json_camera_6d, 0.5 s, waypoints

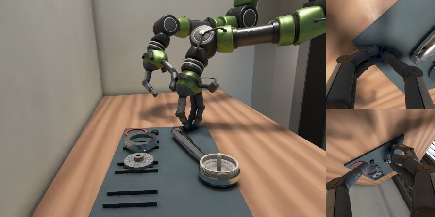R 1 -63 759, 25 90 -35, 91 -34 -24, 45, tips 0 -31 145, 12 31 147, -12 31 147. L 78 42 677, 4 96 29, -67 24 -70, 7, tips 0 12 145, 12 -13 146, -12 -12 146. Camera 268, -4 -96 -29
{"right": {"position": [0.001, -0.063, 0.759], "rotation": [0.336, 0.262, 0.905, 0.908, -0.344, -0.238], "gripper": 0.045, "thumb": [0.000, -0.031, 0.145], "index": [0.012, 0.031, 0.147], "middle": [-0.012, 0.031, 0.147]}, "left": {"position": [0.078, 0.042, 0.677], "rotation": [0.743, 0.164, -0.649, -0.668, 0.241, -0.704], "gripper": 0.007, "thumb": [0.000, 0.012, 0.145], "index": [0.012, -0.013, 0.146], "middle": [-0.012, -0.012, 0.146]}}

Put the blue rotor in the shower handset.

{"right": {"position": [0.001, -0.064, 0.759], "rotation": [0.336, 0.261, 0.905, 0.908, -0.344, -0.238], "gripper": 0.045, "thumb": [0.000, -0.032, 0.145], "index": [0.012, 0.031, 0.147], "middle": [-0.012, 0.031, 0.147]}, "left": {"position": [0.083, 0.011, 0.598], "rotation": [0.726, 0.170, -0.666, -0.686, 0.238, -0.687], "gripper": 0.000, "thumb": [0.000, 0.008, 0.144], "index": [0.012, -0.009, 0.145], "middle": [-0.012, -0.008, 0.145]}}
